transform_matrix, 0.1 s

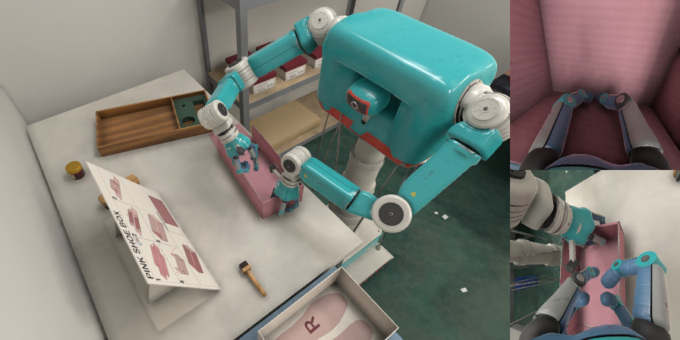R 429 -117 146, -30 55 -78, 42 -66 -62, 6, tips 0 0 124, 19 0 91, 0 19 91, -19 0 91. L 393 -15 16, 17 -1 -99, -72 -68 -12, 18, tips 0 11 124, 13 0 124, 0 -20 123, -20 0 123. Base. Camera 829 448 927, -38 -54 -75, -81 58 0
right matrix: 0.856 0.419 -0.302 0.429 0.515 -0.661 0.545 -0.117 0.029 -0.623 -0.782 0.146; gripper: 0.006; thumb: 0.000 0.000 0.124; index: 0.019 0.000 0.091; middle: 0.000 0.019 0.091; ring: -0.019 0.000 0.091
left matrix: 0.669 -0.724 0.170 0.393 -0.733 -0.681 -0.014 -0.015 0.126 -0.116 -0.985 0.016; gripper: 0.018; thumb: 0.000 0.011 0.124; index: 0.013 0.000 0.124; middle: 0.000 -0.020 0.123; ring: -0.020 0.000 0.123
base: 0.000 0.000 0.000

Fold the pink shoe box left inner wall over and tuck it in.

right matrix: 0.781 0.527 -0.336 0.441 0.625 -0.634 0.456 -0.085 0.027 -0.566 -0.824 0.142; thumb: 0.000 0.000 0.123
left matrix: 0.684 -0.700 0.204 0.394 -0.719 -0.694 0.027 -0.009 0.123 -0.165 -0.979 0.001; gripper: 0.017; thumb: 0.000 0.010 0.123; index: 0.010 0.000 0.123; middle: 0.000 -0.021 0.123
